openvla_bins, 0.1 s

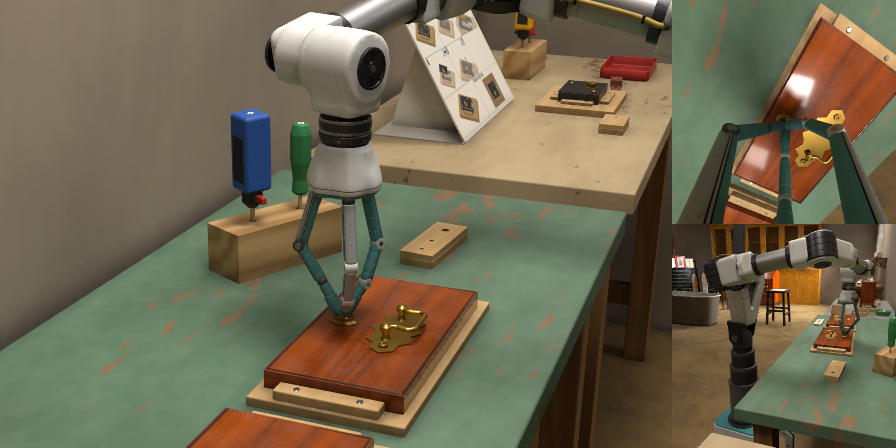R 7 98 1323, -2 94 33, 93 14 -34, 0, tips 0 -3 198, 5 4 198, -4 4 198. Base. Camera 1428, 1 -94 -33

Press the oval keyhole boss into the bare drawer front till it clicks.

128 128 128 128 128 128 8 128 128 128 128 128 128 128 128 128 128 128 128
